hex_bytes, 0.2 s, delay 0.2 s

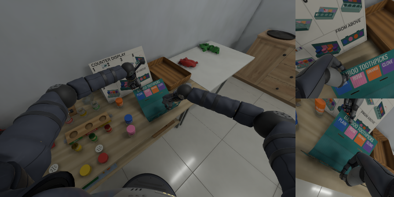R 130 592 424, 8 99 -15, -48 17 86, 0, tips 16 37 124, 18 47 120, 6 45 63, -10 43 56, -22 42 51. L -47 548 558, 51 85 -14, 49 -42 -76, 0, tips 16 -39 123, 17 -51 124, 6 -44 64, -9 -41 58, -21 -40 52. Base. Camera 656, 0 76 65, 100 0 0

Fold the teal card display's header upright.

804816806800800800FFF80080080080080080080080080080080080080080080082389D7B989C811847FFF8008008008008008008008008007FE7F27F27F87EA7EE800800800
